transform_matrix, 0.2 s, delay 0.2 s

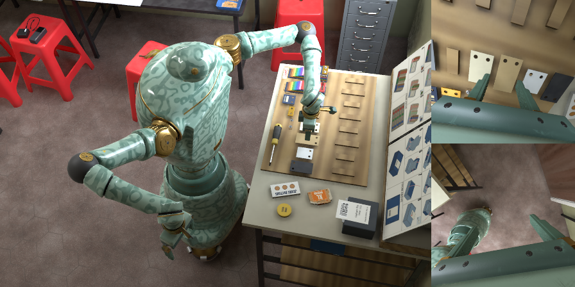R 317 -474 228, 0 0 -100, 0 -100 0, 110. L 452 233 62, -1 0 -100, 32 -95 -1, 56. Base. Camera 871 -901 1701, -36 45 -82, 85 51 -9
right matrix: 1.000 0.000 -0.001 0.317 0.000 -1.000 -0.001 -0.474 -0.001 0.001 -1.000 0.228; gripper: 0.110
left matrix: 0.948 0.317 -0.010 0.452 0.317 -0.948 0.003 0.233 -0.009 -0.006 -1.000 0.062; gripper: 0.056
base: 0.000 0.000 0.000

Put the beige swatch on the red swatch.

right matrix: 1.000 0.000 0.000 0.317 0.000 -1.000 0.000 -0.474 0.000 0.000 -1.000 0.228
left matrix: 0.957 0.291 0.000 0.456 0.291 -0.957 -0.003 0.225 -0.001 0.003 -1.000 0.047
